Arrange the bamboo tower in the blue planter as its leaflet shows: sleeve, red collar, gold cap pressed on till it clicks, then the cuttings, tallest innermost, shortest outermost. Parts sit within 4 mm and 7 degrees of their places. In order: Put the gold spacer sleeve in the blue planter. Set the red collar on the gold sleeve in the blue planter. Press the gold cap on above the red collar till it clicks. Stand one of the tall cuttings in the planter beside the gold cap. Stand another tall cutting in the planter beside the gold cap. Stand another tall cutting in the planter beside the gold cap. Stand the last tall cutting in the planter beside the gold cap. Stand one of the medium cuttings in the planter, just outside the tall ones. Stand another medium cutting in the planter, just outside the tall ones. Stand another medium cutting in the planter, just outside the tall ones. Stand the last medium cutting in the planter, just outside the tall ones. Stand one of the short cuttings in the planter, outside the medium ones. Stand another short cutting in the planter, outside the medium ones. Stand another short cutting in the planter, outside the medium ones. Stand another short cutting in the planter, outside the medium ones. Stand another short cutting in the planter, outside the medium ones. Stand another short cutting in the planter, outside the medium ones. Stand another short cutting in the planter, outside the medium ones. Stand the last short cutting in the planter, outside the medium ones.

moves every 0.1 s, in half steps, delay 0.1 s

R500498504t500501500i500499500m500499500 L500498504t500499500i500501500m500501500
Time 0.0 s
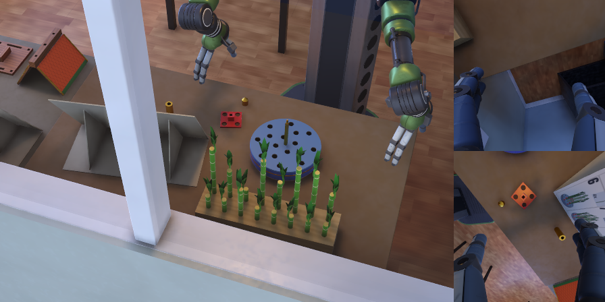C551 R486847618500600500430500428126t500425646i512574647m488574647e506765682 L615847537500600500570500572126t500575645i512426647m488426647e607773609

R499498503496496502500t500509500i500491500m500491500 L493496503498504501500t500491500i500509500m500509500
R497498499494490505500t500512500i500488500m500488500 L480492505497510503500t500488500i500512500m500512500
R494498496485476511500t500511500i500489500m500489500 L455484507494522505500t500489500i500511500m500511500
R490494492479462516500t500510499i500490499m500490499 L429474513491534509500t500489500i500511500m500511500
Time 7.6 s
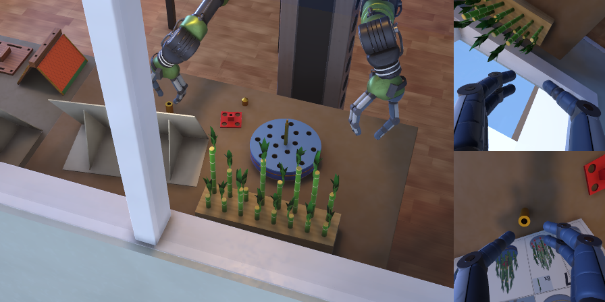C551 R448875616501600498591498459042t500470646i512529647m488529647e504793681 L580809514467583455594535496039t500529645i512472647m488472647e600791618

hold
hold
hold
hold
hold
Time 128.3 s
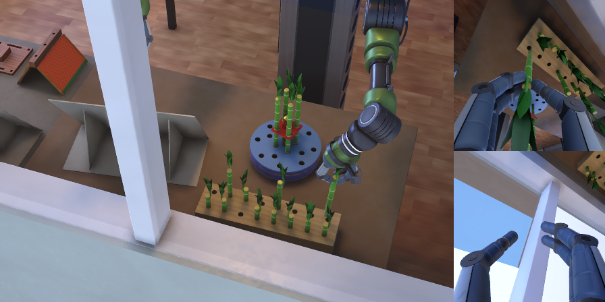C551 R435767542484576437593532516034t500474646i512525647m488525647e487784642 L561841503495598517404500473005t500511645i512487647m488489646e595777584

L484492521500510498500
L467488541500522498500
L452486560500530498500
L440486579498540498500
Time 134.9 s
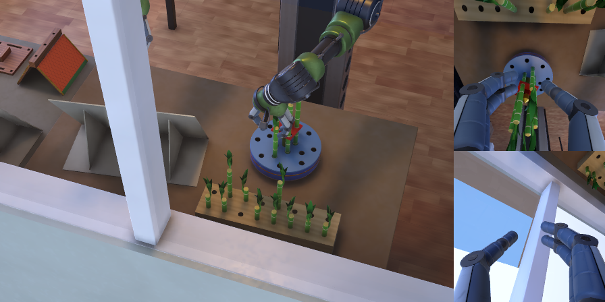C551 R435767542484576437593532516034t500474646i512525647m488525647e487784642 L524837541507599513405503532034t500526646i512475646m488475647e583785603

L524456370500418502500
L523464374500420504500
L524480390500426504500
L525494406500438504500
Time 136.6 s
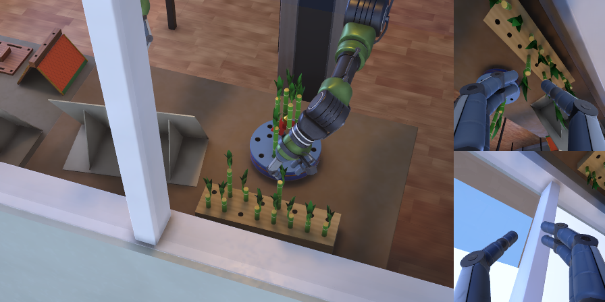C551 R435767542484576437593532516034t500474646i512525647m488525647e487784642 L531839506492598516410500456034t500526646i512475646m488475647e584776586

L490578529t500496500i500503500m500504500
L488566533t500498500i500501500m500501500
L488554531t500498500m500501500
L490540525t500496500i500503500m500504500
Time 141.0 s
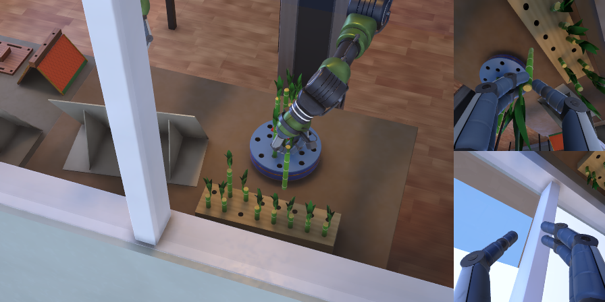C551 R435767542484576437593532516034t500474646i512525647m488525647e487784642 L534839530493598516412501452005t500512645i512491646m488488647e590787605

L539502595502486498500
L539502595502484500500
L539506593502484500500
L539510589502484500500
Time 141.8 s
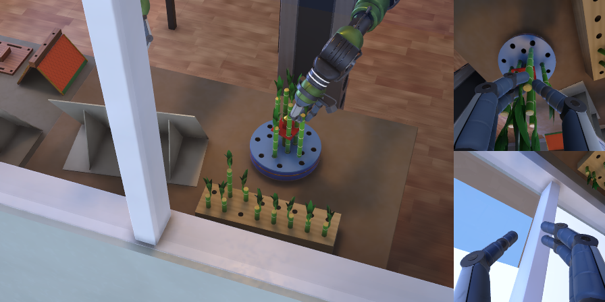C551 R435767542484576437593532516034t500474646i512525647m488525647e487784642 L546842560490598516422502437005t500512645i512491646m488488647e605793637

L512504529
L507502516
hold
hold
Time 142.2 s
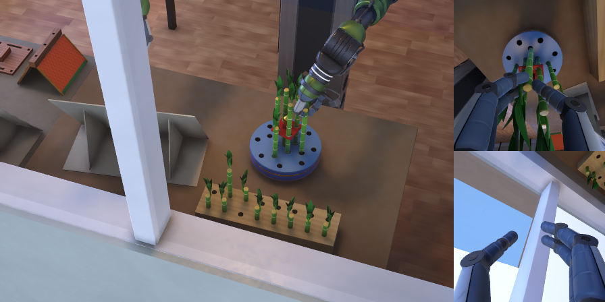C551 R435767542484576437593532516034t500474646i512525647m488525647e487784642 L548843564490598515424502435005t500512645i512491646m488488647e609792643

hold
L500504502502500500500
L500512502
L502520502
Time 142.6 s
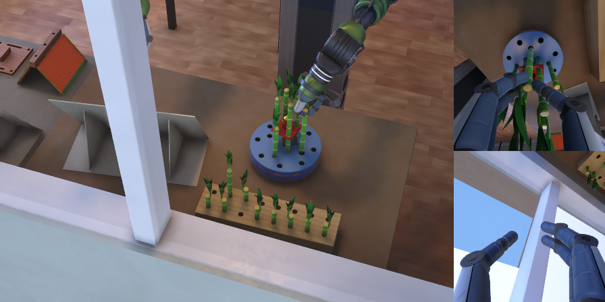C551 R435767542484576437593532516034t500474646i512525647m488525647e487784642 L548844564490598516424503435005t500512645i512491646m488488647e609792643

L502528502
L502540502
L500550502
L500552502500500498500
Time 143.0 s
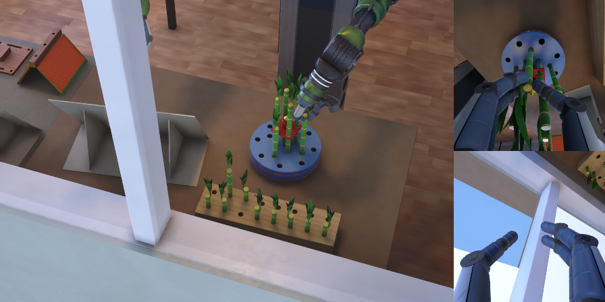C551 R435767542484576437593532516034t500474646i512525647m488525647e487784642 L548849564490598516424503435005t500512645i512491646m488488647e609793643

L500546502502500498500
L502534502
L502522502
hold
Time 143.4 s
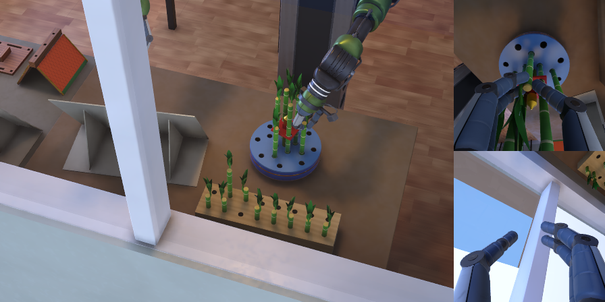C551 R435767542484576437593532516034t500474646i512525647m488525647e487784642 L548857564491598517424505435005t500512645i512491646m488488647e608793642

hold
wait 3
Lt500499500m500502500
L500500502t500501500m500501500
Lt500502500i500498500m500498500
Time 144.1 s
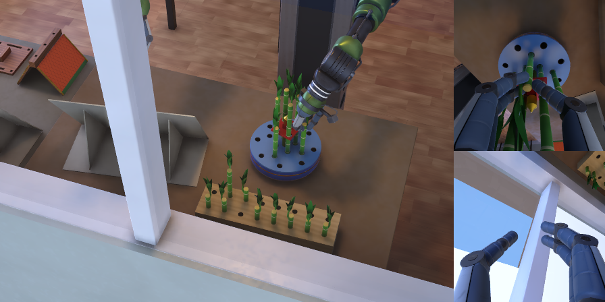C551 R435767542484576437593532516034t500474646i512525647m488525647e487784642 L548858564491598517424504435005t500512645i512491646m488488647e608793642

Lt500503500i500497500m500497500
Lt500504500i500495500m500495500
Lt500505500i500492500m500494500
Lm500496499
Lt500503500
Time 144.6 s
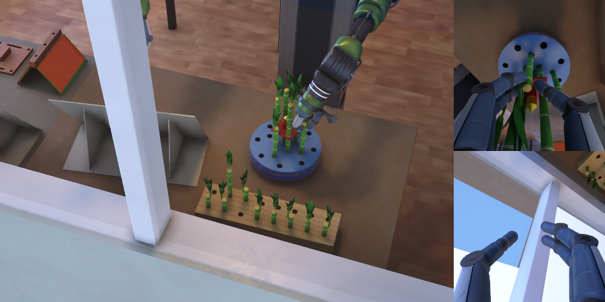C551 R435767542484576437593532516034t500474646i512525647m488525647e487784642 L548858564491598517424504435013t500516645i512487646m488484647e608793642

hold
hold
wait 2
R518504501504496500500 L506488496t500507500i500493500m500493500
R540510499510490499500 L511476489
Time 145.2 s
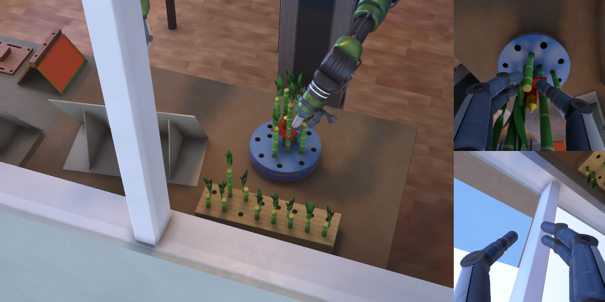C551 R435767542484576437593532516034t500474646i512525647m488525647e487784642 L548858564491598517424504435020t500519645i512482646m488482646e608793642

R578522496518480499500 L517460483
R608530494526472496500 L521452480
R620534493528468496500 L521446480
R612530494526470496500 L519444481
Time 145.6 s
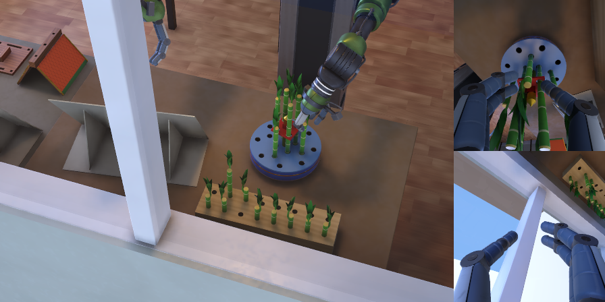C551 R448772541492583445591529531034t500474646i512525647m488525647e490784642 L551851561491598517424504435033t500526645i512476646m488475647e607793641

R584524498520476497500 L515446483
R556516500512484497500 L511448481498500500500
R530508502506490498500 L510442469494502498500
L510434451488502497500
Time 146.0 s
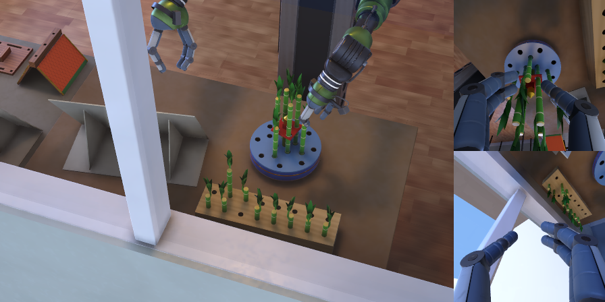C551 R463776540500589454586523545034t500474646i512525647m488525647e493784640 L554842558490598516424504435034t500526645i512476646m488475647e606793640

L511418427482502497500
L507404409476500500500
L501392404474498504500
L497386404475496508500
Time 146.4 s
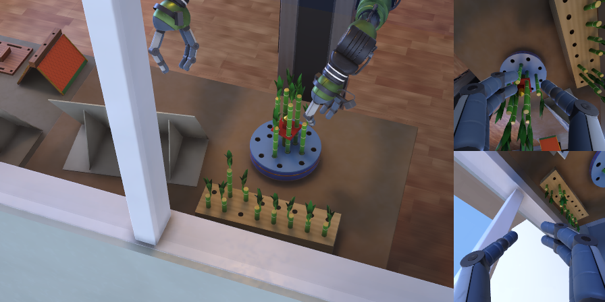C551 R463776540502589455585522547034t500474646i512525647m488525647e494784640 L555828545491599506424497435034t500526645i512476646m488475647e604793633

R500498502 L493382408475494512500
L493380408473492514500
L493380410471492514500
L495382408471492514500
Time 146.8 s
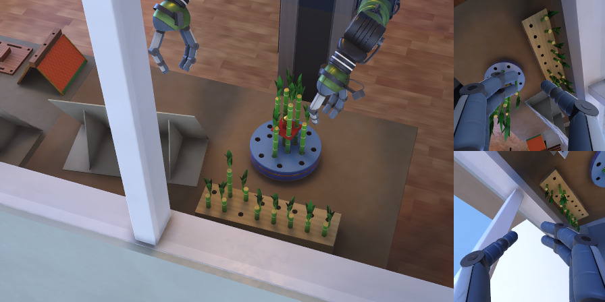C551 R463776540502589455586522547034t500474646i512525647m488525647e494784640 L554808528485598490427482434034t500526645i512476646m488475647e600792622

L495384408469492512500
L495386406469492512500
L497388406469494512500
L497390408469494512500
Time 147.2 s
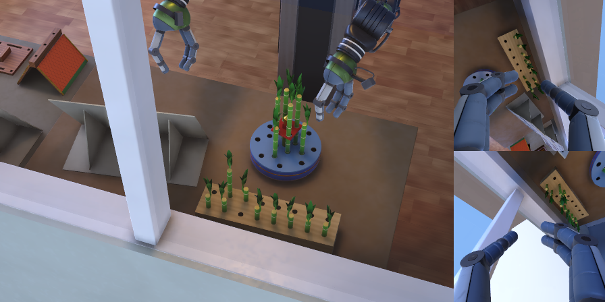C551 R463776540502589454586522547034t500474646i512525647m488525647e494784640 L553788511478593472432465436034t500526645i512476646m488475647e597789610

L498400420471494510500
L499414434475494510500
L499436454482496507500
L500456470488498507500
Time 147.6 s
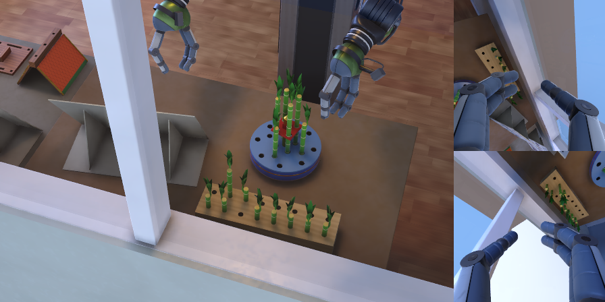C551 R463776540502589455586522547034t500474646i512525647m488525647e494784640 L552772496474586457437451440034t500526645i512476646m488475647e595785599

hold
L500490496
hold
hold
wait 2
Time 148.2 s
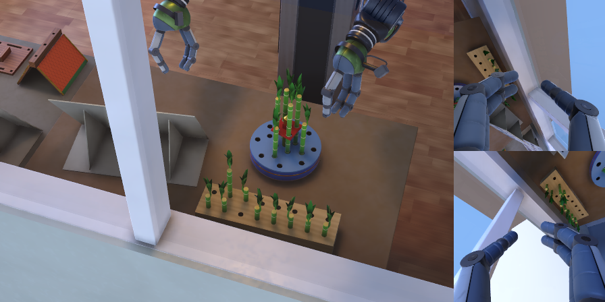C551 R463776540502589455586522547034t500474646i512525647m488525647e494784640 L552768493472584454438447442034t500526645i512476646m488475647e595784595

hold
R498498504 L498498504
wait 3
R500500502 L500500504
R500506502e500504496 L500506504e500506500
R500516502e500516496 L500518504e500518500
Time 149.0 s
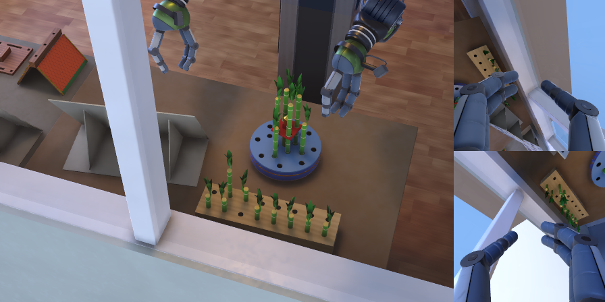C551 R463776540502589455586522547034t500474646i512525647m488525647e494784640 L552768493472584454438447442034t500526645i512476646m488475647e595784596

R500532502e500532496 L500532502e500532498
R500546502e500544498 L500546502e500544498
R500560502e500552502 L500558502e500552502
R500560504e500554502 L500560502e500554504
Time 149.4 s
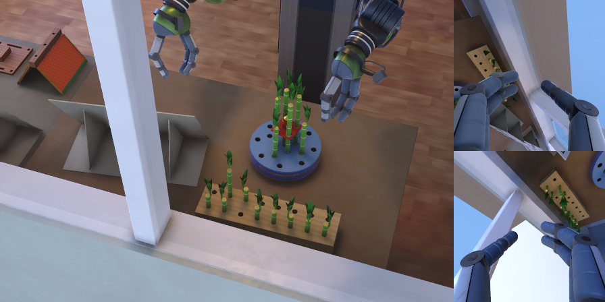C551 R463781540502589455586522547034t500474646i512525647m488525647e494788640 L552773493472584454438447442034t500526645i512476646m488475647e595788596

R500556504e500552500 L500556504e500554502
R500550504e500550498 L500550504e500552498
R500550502e500550496 L500548504e500550498
R500550502e500550498 L500550502e500550498
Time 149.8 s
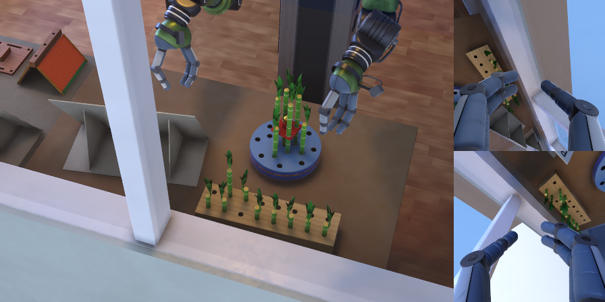C551 R463791540502589455586522547034t500474646i512525647m488525647e494798641 L552783493472584454438447442034t500526645i512476646m488475647e595798597

R500552502e500550498 L500550502e500550498
R500550502e500550498 L500550502e500550498
R500550504e500550496 L500548502e500550498
R500546504e498550496 L500546502e500550496
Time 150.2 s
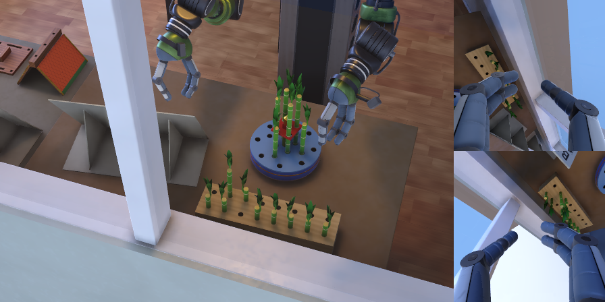C551 R463800540502589455586522547034t500474646i512525647m488525647e494807641 L552792493472584454438447442034t500526645i512476646m488475647e595807597

R500548504e500550496 L500548502e500550498
R500548502e500550496 L500550504e500550498
R500550502e500550496 L500550504e500550498
R500544502e497548492 L500544504e498550494
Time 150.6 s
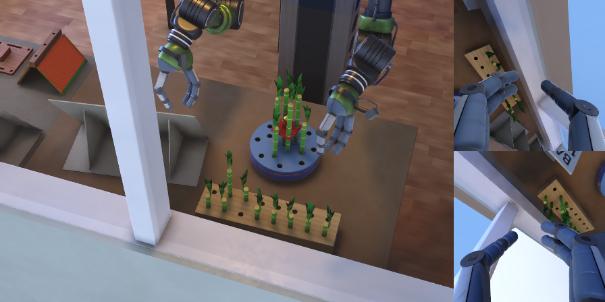C551 R463809540502589455586522547034t500474646i512525647m488525647e494815641 L552801493472584454438447442034t500526645i512476646m488475647e595815597

R500532502e497542490 L500532502e497542490
R500516502e497526490 Le497526490
hold
hold
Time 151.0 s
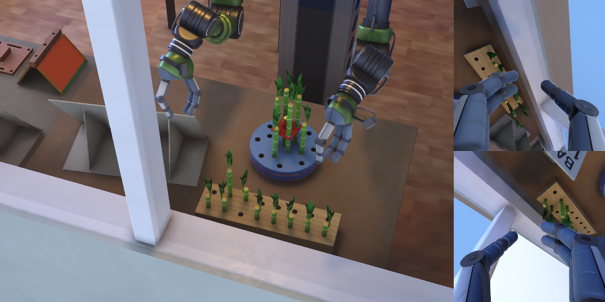C551 R463815540502589455586522547034t500474646i512525647m488525647e494823640 L552807493472584454438447442034t500526645i512476646m488475647e595823596

R500500504
hold
hold
R508506497504498500500
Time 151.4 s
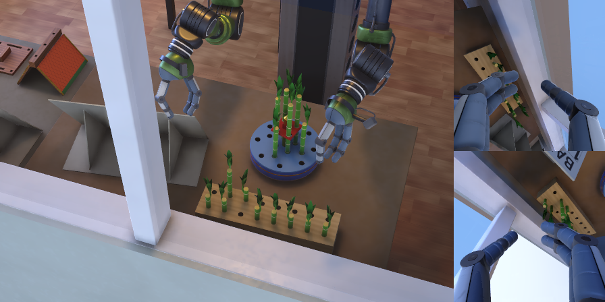C551 R463815540502589454585522547034t500474646i512525647m488525647e494823640 L552807493472584454438447442034t500526645i512476646m488475647e595823595

R521514490510494499500
R545530481520486499500
R566544471528480498500
R582554466534474495500
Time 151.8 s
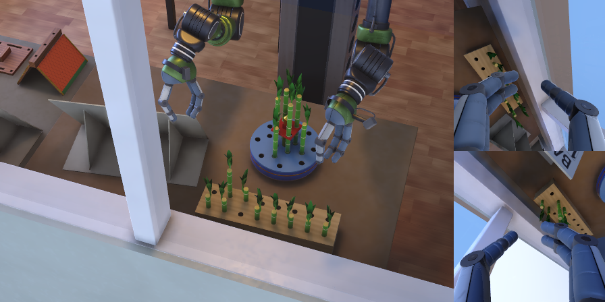C551 R466818539503591459584520550034t500474646i512525647m488525647e494822638 L552807493472584454438447442034t500526645i512476646m488475647e595823596

R588556465534472495500
R582550470530474496500
R568542477524478498500
R549530486516484499500
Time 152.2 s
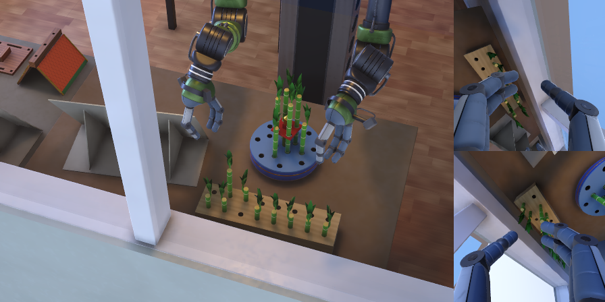C551 R481827533510597479575506566034t500474646i512525647m488525647e497818630 L552807493472584454438447442034t500526645i512476646m488475647e595823596

R531518492510490499500
R516508497
R506502500502498498500
hold
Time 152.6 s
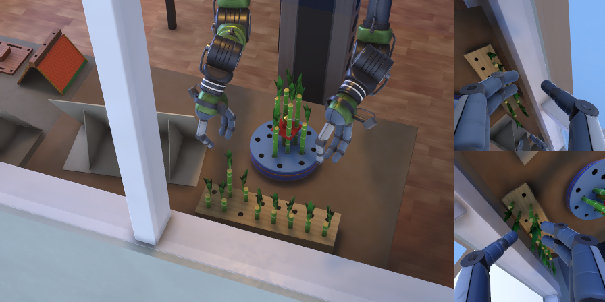C551 R488832531512599488570500571034t500474646i512525647m488525647e499816627 L552807493472584454438447442034t500526645i512476646m488475647e595823596

hold
hold
R500524504
R500550504
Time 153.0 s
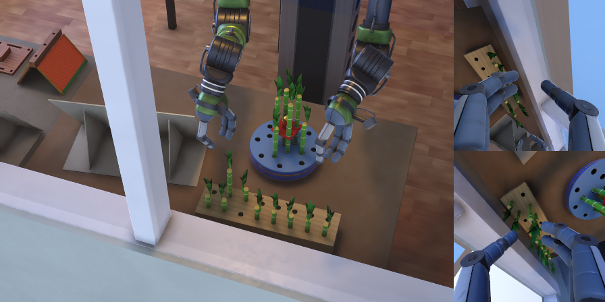C551 R488832531513599488570500571034t500474646i512525647m488525647e499816627 L552807493472584454438447442034t500526645i512476646m488475647e595823596

R504576500
R508584495t500501500i500499500m500499500
R515584489t500503499i500498499m500498499
R521578482t500504500i500496500m500496500
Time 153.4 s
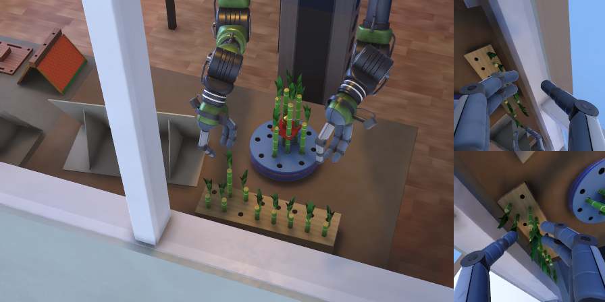C551 R488843530513599488570499572034t500474646i512525647m488525647e500818630 L552807493472584454438447442034t500526645i512476646m488475647e595823596

R523566480t500501500i500498500m500499500
R521556482t500501500i500498500m500499500
R517540487t500505500i500495500m500495500
R513528489
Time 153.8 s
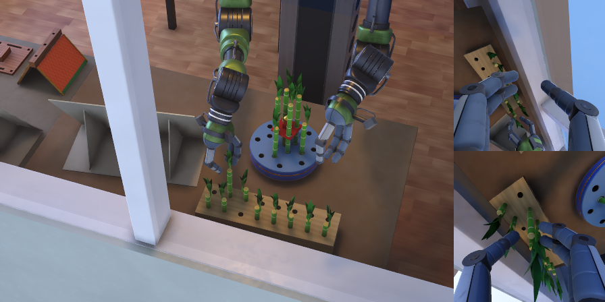C551 R492855527513599489570499571029t500477645i512522647m488523647e501819631 L552807493472584454438447442034t500526645i512476646m488475647e595823596

Rt500505500i500495500m500495500
R504504500t500502500i500498500m500499500
Rt500502499i500498499m500498499
Rm500499500
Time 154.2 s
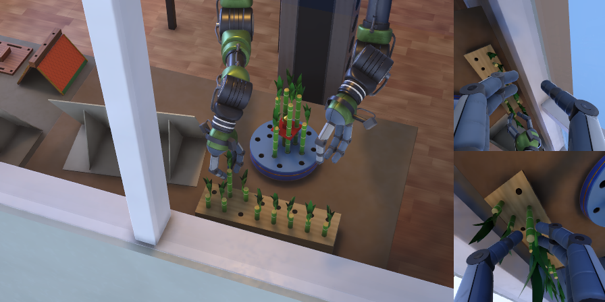C551 R494859525513599488570500571019t500482645i512517647m488518647e502818630 L552807493472584454438447442034t500526645i512476646m488475647e595823596

Rm500498500
Rt500503501i500496501m500496501
Ri500497501m500496500
Rt500503501i500496501m500495500
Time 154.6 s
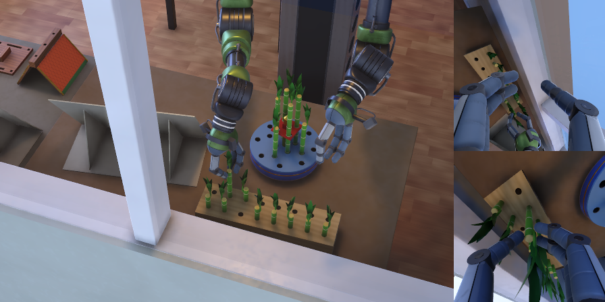C551 R494859525513598488570500571014t500484645i512515647m488515647e502818630 L552807493472584454438447442034t500526645i512476646m488475647e595823596

Rt500505500i500499500m500494500
Rt500500499
Ri500500499m500495500
Rt500503499i500496499m500499499
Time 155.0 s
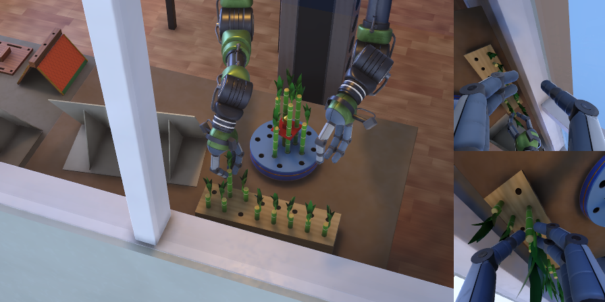C551 R494859525513598488570500571010t500486646i512515647m488510647e502818630 L552807493472584454438447442034t500526645i512476646m488475647e595823596

Rt500505499
hold
hold
R500494502t500503499m500498499
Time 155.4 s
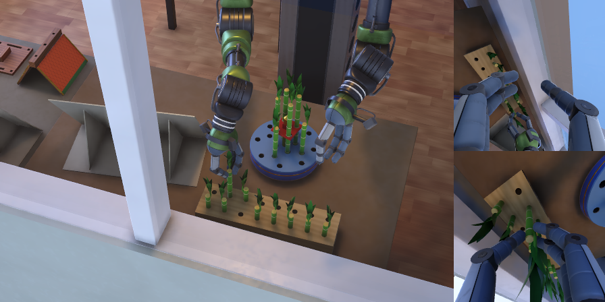C551 R494859525513598488570500571009t500487645i512514647m488511647e502818630 L552807493472584454438447442034t500526645i512476646m488475647e595823596

R500486502
R500468504
R500450504
R500430502
